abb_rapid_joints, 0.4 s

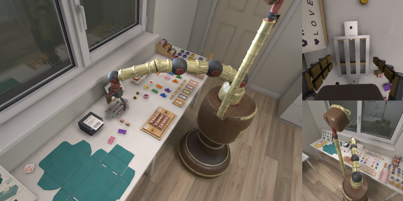R joints -54 67 10 31 0 72 125, 526 684 40, -1 0 -100, -94 -33 1, 126. Torso joints 123. Base. Camera -306 1141 1085, 50 -48 -72, -64 -77 7
MoveAbsJ [-54.0,67.1,9.9,31.4,0.1,71.5,124.7], vmax, fine, tool0;
g_MoveTo 125.7;
Set_torso [123.1];
Set_base [0.0,0.0,0.0];

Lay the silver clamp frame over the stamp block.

MoveAbsJ [-54.1,68.5,9.6,30.6,0.1,71.2,124.8], vmax, fine, tool0;
Set_base [0.0,-0.1,0.0];
